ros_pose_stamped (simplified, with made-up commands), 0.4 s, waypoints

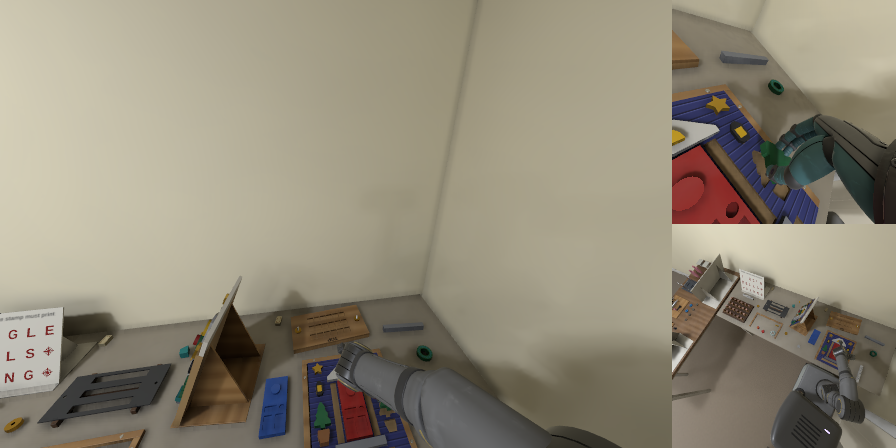R 340 -32 53, 7 5 -100, 18 -98 -4, 21, tips 13 24 104, 20 57 105, 5 58 105. Base. Camera 30 143 643, 91 -15 -39, -17 -99 0
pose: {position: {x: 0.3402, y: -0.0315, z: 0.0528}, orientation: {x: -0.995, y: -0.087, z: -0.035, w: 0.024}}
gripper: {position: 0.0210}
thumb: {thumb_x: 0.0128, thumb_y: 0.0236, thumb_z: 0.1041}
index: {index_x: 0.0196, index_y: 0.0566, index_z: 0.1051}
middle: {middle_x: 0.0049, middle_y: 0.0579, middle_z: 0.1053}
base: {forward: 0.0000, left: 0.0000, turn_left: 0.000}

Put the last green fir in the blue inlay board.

pose: {position: {x: 0.3394, y: -0.0321, z: 0.0398}, orientation: {x: -0.995, y: -0.088, z: -0.035, w: 0.024}}
gripper: {position: 0.0060}
thumb: {thumb_x: 0.0133, thumb_y: 0.0396, thumb_z: 0.0991}
index: {index_x: 0.0190, index_y: 0.0494, index_z: 0.1032}
middle: {middle_x: 0.0048, middle_y: 0.0494, middle_z: 0.1023}
base: {forward: 0.0001, left: -0.0002, turn_left: 0.000}
